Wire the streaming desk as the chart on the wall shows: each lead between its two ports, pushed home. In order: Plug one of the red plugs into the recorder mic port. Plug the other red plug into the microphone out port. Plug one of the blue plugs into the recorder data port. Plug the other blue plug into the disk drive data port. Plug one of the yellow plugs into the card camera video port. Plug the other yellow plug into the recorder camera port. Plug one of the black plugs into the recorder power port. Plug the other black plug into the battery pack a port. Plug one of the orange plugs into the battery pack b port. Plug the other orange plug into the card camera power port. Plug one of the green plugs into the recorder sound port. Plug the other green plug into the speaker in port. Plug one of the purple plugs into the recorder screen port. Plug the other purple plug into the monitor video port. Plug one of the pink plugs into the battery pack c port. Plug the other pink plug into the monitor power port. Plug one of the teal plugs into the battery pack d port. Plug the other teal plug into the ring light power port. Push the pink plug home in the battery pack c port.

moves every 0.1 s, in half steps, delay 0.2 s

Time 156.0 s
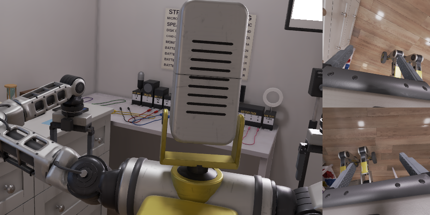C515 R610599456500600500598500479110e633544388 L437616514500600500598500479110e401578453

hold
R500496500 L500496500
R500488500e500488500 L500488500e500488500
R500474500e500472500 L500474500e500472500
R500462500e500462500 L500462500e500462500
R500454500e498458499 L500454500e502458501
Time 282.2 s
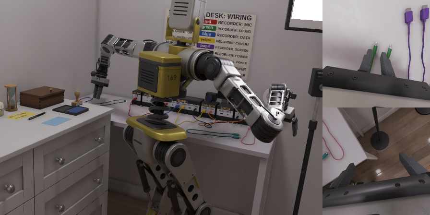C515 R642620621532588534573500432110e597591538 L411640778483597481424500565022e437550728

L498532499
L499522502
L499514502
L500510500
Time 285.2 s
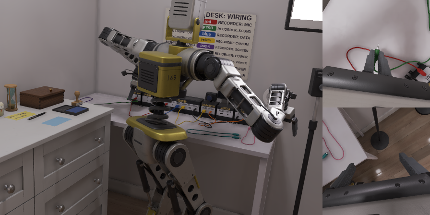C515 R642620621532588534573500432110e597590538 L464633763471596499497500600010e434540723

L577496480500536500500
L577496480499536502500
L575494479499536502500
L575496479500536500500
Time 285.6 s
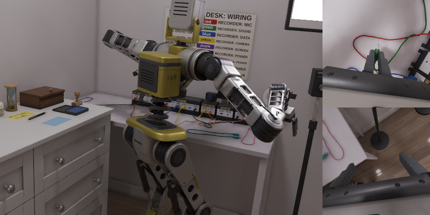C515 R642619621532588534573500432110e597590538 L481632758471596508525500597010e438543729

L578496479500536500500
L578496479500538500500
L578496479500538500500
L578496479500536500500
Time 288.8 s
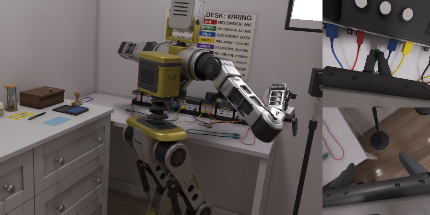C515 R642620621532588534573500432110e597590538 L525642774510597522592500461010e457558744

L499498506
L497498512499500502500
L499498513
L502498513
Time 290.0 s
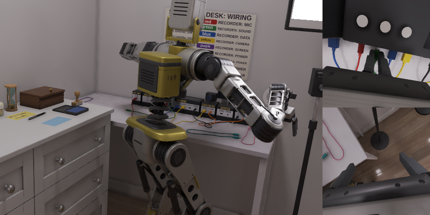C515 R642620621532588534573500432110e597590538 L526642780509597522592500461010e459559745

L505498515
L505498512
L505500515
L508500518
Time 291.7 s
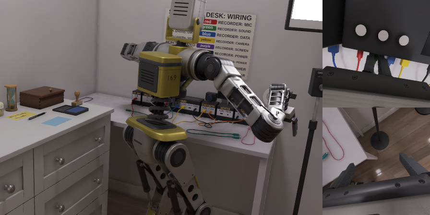C515 R642620621532588534573500432110e597590538 L527642782509597523592500461010e460560745

hold
L500500500
L498484496
L494458487500496500500
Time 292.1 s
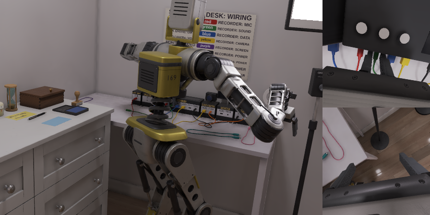C515 R642619621532588534573500432110e597590538 L527642781510597522592500461018e460560745

L489444479502488501500
L480446474504474500503
L468460476504466500500
L455478482503464499500
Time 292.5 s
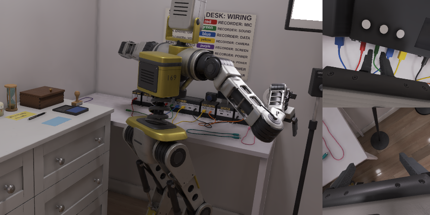C515 R642620621532588534573500432110e597590538 L525635779509597523593500464018e457557743

L447490487503462499500
L444498488504462500500
L447500492504464500500
L449502493504464500500
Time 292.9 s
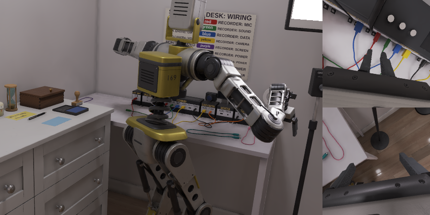C515 R642620621532588534573500432110e597590538 L516629775502596527600500491021e450553739

L449502493504462500500
L449502493504462500500
L449502496503464502500
L450504494503464502500e487496487
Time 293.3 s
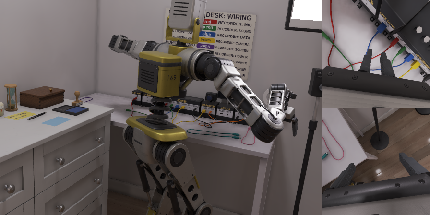C515 R642620621532588534573500432110e597590538 L505629773494595530598500520021e445549736

L450506494505464503500e485500486
L449504496505464503500
L449504496502462504500
L447506495502462504500
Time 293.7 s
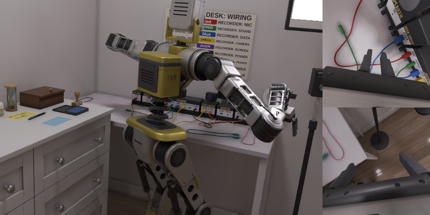C515 R642620621532588534573500432110e597590538 L494630772484594531589500546021e441547732

L446506496505464503500
L445506495504464505500
L441508493502462504500
L439510494502462504500
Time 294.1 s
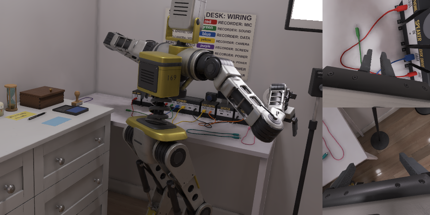C515 R642620621532588534573500432110e597590538 L482631771474592527572500569021e439546730

L439512494502468504500
L439518494501478503500
L447520495501488503500
L465520496500496500500
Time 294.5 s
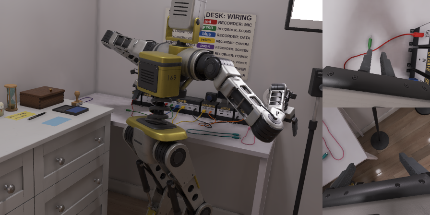C515 R642620621532588534573500432110e597590538 L469633769464591521551501586021e437544727

L482516499
hold
hold
hold
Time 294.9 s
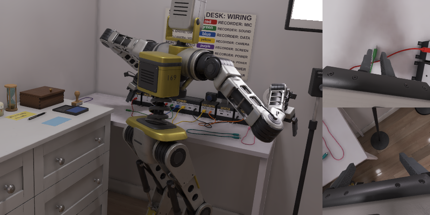C515 R642620621532588534573500432110e597590538 L461637769463591519546501589021e435542725

hold
L502524501502502501500
L503548502
L503552502500502500500
L502542501500502500500
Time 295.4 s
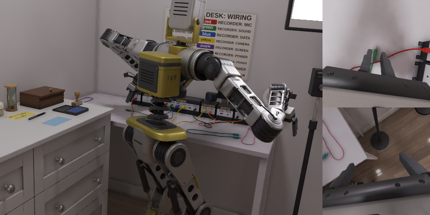C515 R642620621532588534573500432110e597590538 L460639769463591519547500588021e436543726

L500532500
L500522500
L500516500
L500510500
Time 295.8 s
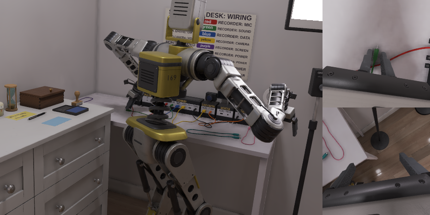C515 R642620621532588534573500432110e597590538 L461649769462590520548501588021e440546731

L500506500
hold
hold
L500500500500500500478
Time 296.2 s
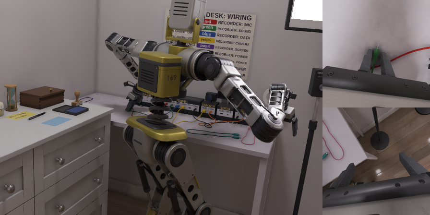C515 R642620621532588534573500432110e597590538 L461651769462590520548500588021e441547732

hold
hold
hold
hold
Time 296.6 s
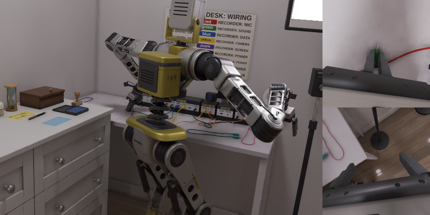C515 R642620621532588534573500432110e597590538 L461651769462590520548500588010e441547732

hold
L500472500500502500500
L500446500500508500500
L501446498500520500500e471476467
L500458500500530500500e472480465
L502466504500534500500
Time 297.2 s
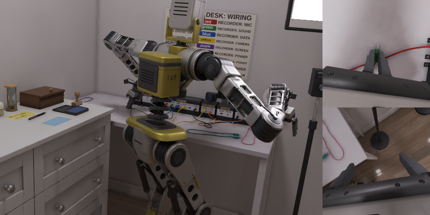C515 R642620621532588534573500432110e597590538 L461646769463591521550500587010e439545730

L508468507502536501500
L515474509500538500500
L518480513500538500500
L521486515500536500500
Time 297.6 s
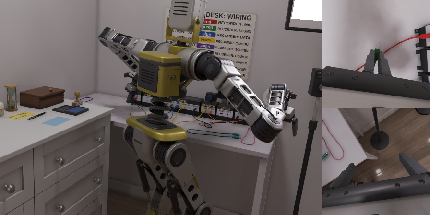C515 R642620621532588534573500432110e597590538 L462637770469590530570500572010e434540723

L523490516500536500500
L523494516500536500500
L523494516501536498500
L522494518501536498500
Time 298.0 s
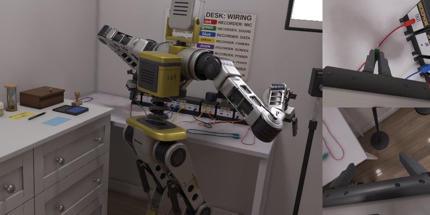C515 R642620621532588534573500432110e597590538 L466634773479590537587500549010e433538721

L522496518500536500500
L523498516500536500500
L525500517500536500500
L524502519502536501500
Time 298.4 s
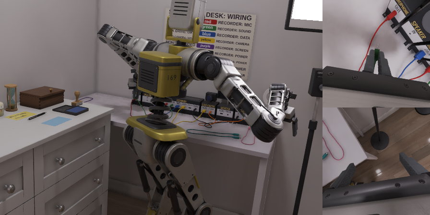C515 R642619621532588534573500432110e597590538 L471633776490590542597500523010e433536721

L524504519502538501500
L523506520500538500500
L523508523500536500500
L522512525501536498500e510510515
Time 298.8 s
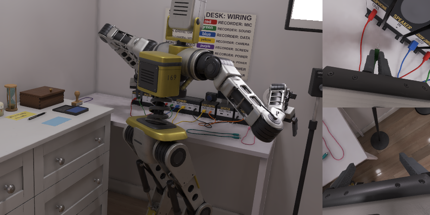C515 R642620621532588534573500432110e597590538 L477633780502590543600500495010e434536722

L522514525501534498500e510510515
L523522528500526500500e515516523
L521528531500516500500
L516528528500508500500
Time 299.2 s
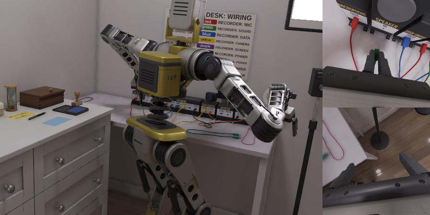C515 R642620621532588534573500432110e597590538 L482636786514590541595499468010e436537725

L511520521
L506510510
L501504503
hold
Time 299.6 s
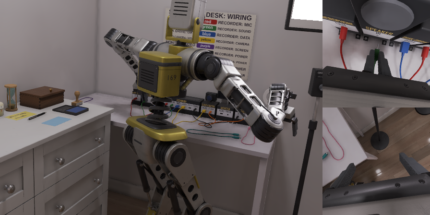C515 R642619621532588534573500432110e597590538 L485641791517590540592500461010e440542731

hold
L497500505
L496500511499500502500
L497500512
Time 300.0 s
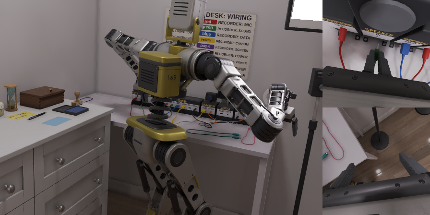C515 R642620621532588534573500432110e597590538 L486642792517590540592500461010e441543731

L500500512
L501500510
L502500508
L502500508
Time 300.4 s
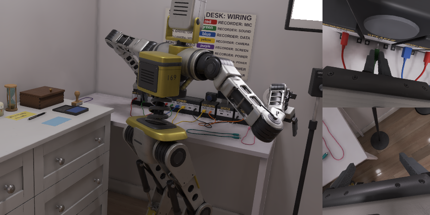C515 R642620621532588534573500432110e597590538 L485642795517590540592500461010e441543732

L504500509
L506500510
L506500510
L503500511
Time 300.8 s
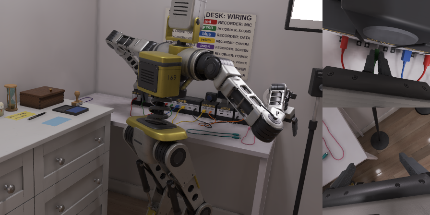C515 R642620621532588534573500432110e597590538 L486642796517590540592500461010e442544733

L505500512
L505500515
L505500512
L505500515
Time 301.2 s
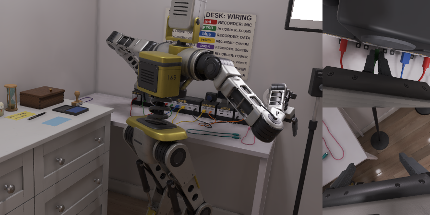C515 R642620621532588534573500432110e597590538 L486642798516591539592500461010e443545734

L506500517
L507500520
L508500521
hold
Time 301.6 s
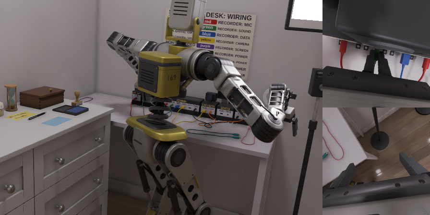C515 R642620621532588535573500432110e597590538 L487642798516591538592500461010e443546734

hold
L504500509
L501500503
L498500499
L499500495
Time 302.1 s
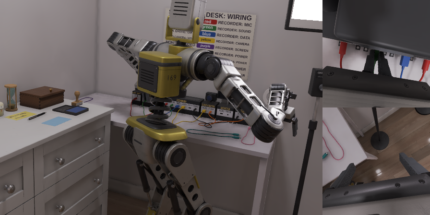C515 R642620621532588534573500432110e597590538 L487642799516591539592500461010e444546734

hold
L499500495
hold
hold
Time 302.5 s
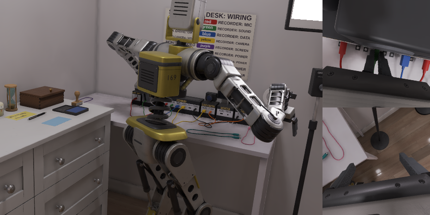C515 R642620621532588534573500432110e597590538 L487642799517590540592500461010e443546734

L497500494499502502510
L497500494499502502508
hold
L500500500
L499488495498498499500
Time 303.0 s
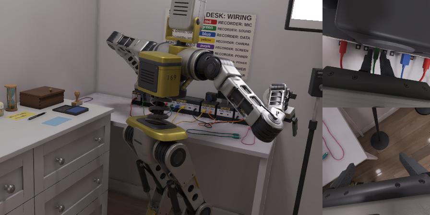C515 R642619621532588534573500432110e597590538 L487642798517590540592501460018e443546734

L495464485500496500500
L492454479500490500510
L491462483497476501500
L493472489495468501500
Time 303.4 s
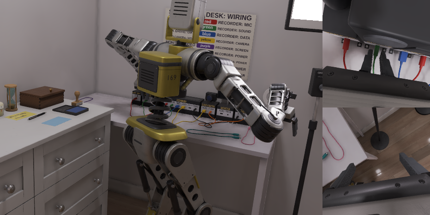C515 R642620621532588534573500432110e597590538 L486637796515590540593501463018e441543732

L494476490495466501500
L491482492496464500500
L484488495497464501500
L478494498495466501500
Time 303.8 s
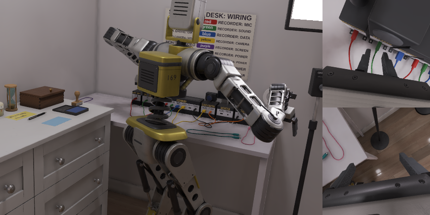C515 R642620621532588534573500432110e597590538 L484631793506592540599500485028e439540729

L476496502496466500500
L477500503496464500500
L477502503496464500500
L477502503496466500500
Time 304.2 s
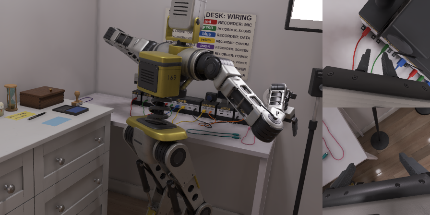C515 R642620621532588534573500432110e597590538 L479629793495593537599500512028e439540729

L477502503496466500500
L477502503497466498500
L476502505497466498500
L476502505497464498500
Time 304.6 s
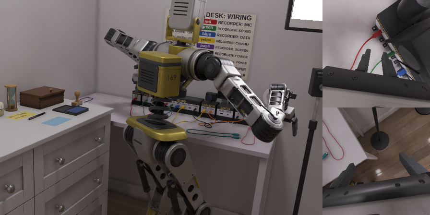C515 R642620621532588534573500432110e597590538 L474630794486594531592501538028e440541731

L477504503497464498500
L476504505497466498500
L476504505497466498500
L476504505497466498500
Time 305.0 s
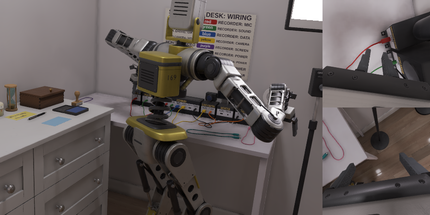C515 R642620621532588534573500432110e597590538 L469630795481595524579500562028e441542732

L474504505498466496500
L469506505498466496500
L466506506498466496500
L460508509499474497500
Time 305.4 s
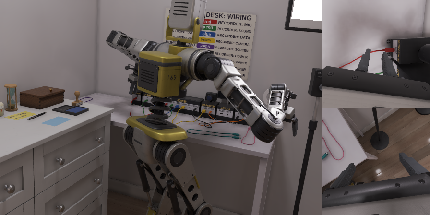C515 R642620621532588534573500432110e597590538 L464631796478596516560500580028e442544733

L450510510498488499500
L458508508
L479504504
hold
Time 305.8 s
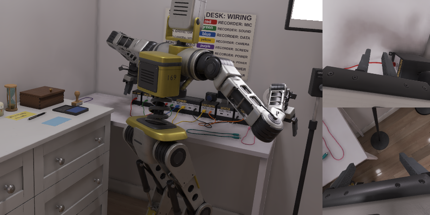C515 R642620621532588534573500432110e597590538 L454633798477597511547501588028e443545734

hold
B500500501
B500500510
B500500527
R499500502 L497500501 B500500544
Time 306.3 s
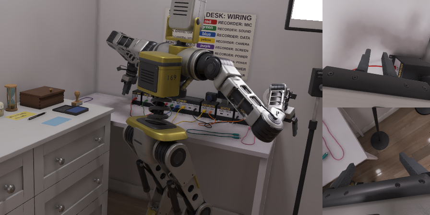C515 R642620621532588534573500432110e597590538 L453634798477597511547501588028e443545733

L496500500 B500500555
R499500502 B500500560
B500500556
B500500546
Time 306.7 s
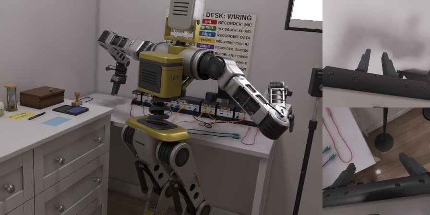C515 R641620636528588538581500441110e607590548 L432633789476597508536501593028e430544724

B500500530
L502500501
R501500498 L503500502
hold
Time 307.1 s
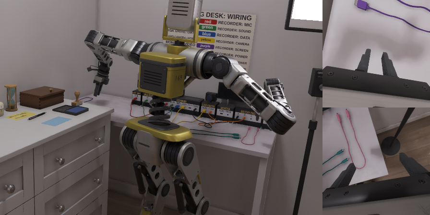C515 R638620654522588541588500453110e617590562 L410633776475597505523501597028e417544711

hold
hold
L476500493500498500500
L454500487501494498500
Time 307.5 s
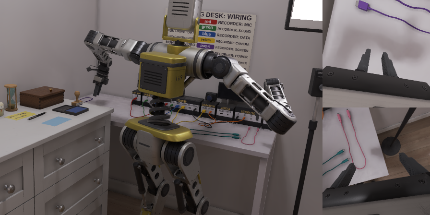C515 R639620654522588542588500453110e617590562 L410633776475597505523501597028e417545711

L454498487502480497500
L470498492503468495500
L480500495505464496500
L481500496505464496500
